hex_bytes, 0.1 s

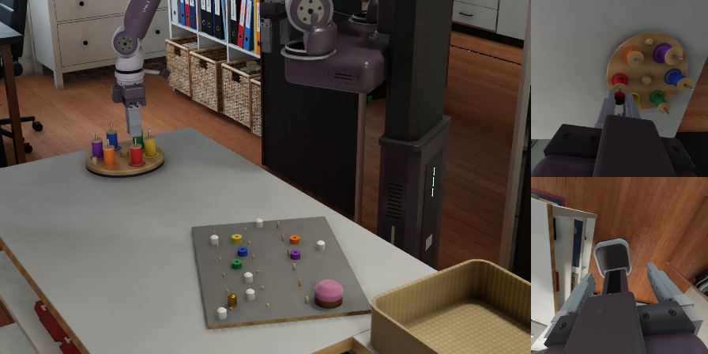R 24 572 2294, 0 100 0, 50 0 86, 94. L -328 679 1882, 0 100 0, -36 0 93, 18. Base. Camera 789, 0 39 92, 100 1 0

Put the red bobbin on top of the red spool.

8008008008008008000007FF80081980A81681DFFE800800800
